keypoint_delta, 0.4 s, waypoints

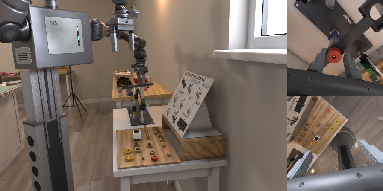R -87 3 1048, 0 100 0, -54 0 -84, 110. L -28 262 1779, 1 100 2, -63 -1 78, 40. Base. Camera 512, -1 20 98, 100 4 0

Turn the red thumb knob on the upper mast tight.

R500500500 L500500501540500500461501497 B500500500
